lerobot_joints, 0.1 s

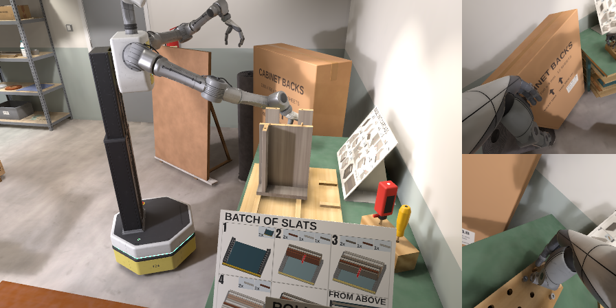R joints 59 39 -72 53 52 -40 47, 848 -344 797, 0 0 -100, 100 -10 0, 6, tips 16 34 135, 17 66 135, 7 47 80, -11 43 71. L joints 67 65 -34 109 78 -96 44, 650 295 1187, -17 0 -98, -97 16 17, 67, tips 12 -9 134, 25 -93 135, 7 -93 136, -12 -93 132. Torso joints 860. Base. Camera 208 -1856 1509, 16 88 -45, 98 -20 -3
{"right_j1.pos": 59.3, "right_j2.pos": 39.4, "right_j3.pos": -72.1, "right_j4.pos": 52.7, "right_j5.pos": 52.3, "right_j6.pos": -39.6, "right_j7.pos": 46.8, "right_grip.pos": 6, "right_thumb_x.pos": 15.8, "right_thumb_y.pos": 34.1, "right_thumb_z.pos": 134.6, "right_index_x.pos": 16.9, "right_index_y.pos": 66.0, "right_index_z.pos": 135.3, "right_middle_x.pos": 6.7, "right_middle_y.pos": 46.9, "right_middle_z.pos": 80.5, "right_ring_x.pos": -10.5, "right_ring_y.pos": 43.4, "right_ring_z.pos": 71.2, "left_j1.pos": 66.9, "left_j2.pos": 65.4, "left_j3.pos": -34.3, "left_j4.pos": 109.1, "left_j5.pos": 78.3, "left_j6.pos": -96.0, "left_j7.pos": 43.8, "left_grip.pos": 65, "left_thumb_x.pos": 11.8, "left_thumb_y.pos": -9.2, "left_thumb_z.pos": 133.8, "left_index_x.pos": 25.0, "left_index_y.pos": -92.9, "left_index_z.pos": 135.4, "left_middle_x.pos": 6.7, "left_middle_y.pos": -92.8, "left_middle_z.pos": 135.5, "left_ring_x.pos": -11.6, "left_ring_y.pos": -93.3, "left_ring_z.pos": 131.6, "t1.pos": 860.4, "forward.pos": 0.0, "left.pos": 0.0, "turn_left.pos": 0.0}

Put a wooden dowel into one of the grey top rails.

{"right_j1.pos": 59.2, "right_j2.pos": 39.3, "right_j3.pos": -72.1, "right_j4.pos": 52.5, "right_j5.pos": 52.3, "right_j6.pos": -39.4, "right_j7.pos": 46.8, "right_grip.pos": 2, "right_thumb_x.pos": 16.8, "right_thumb_y.pos": 39.1, "right_thumb_z.pos": 133.6, "right_index_x.pos": 16.9, "right_index_y.pos": 63.1, "right_index_z.pos": 135.3, "right_middle_x.pos": 6.5, "right_middle_y.pos": 46.6, "right_middle_z.pos": 79.9, "right_ring_x.pos": -10.5, "right_ring_y.pos": 43.3, "right_ring_z.pos": 71.0, "left_j1.pos": 66.9, "left_j2.pos": 65.4, "left_j3.pos": -34.3, "left_j4.pos": 109.0, "left_j5.pos": 78.3, "left_j6.pos": -96.0, "left_j7.pos": 43.7, "left_grip.pos": 65, "left_thumb_x.pos": 12.1, "left_thumb_y.pos": -8.4, "left_thumb_z.pos": 134.2, "left_index_x.pos": 25.7, "left_index_y.pos": -92.2, "left_index_z.pos": 135.4, "left_middle_x.pos": 6.7, "left_middle_y.pos": -92.7, "left_middle_z.pos": 135.5, "left_ring_x.pos": -11.5, "left_ring_y.pos": -93.4, "left_ring_z.pos": 131.6, "t1.pos": 860.3, "forward.pos": 0.0, "left.pos": 0.0, "turn_left.pos": 0.0}
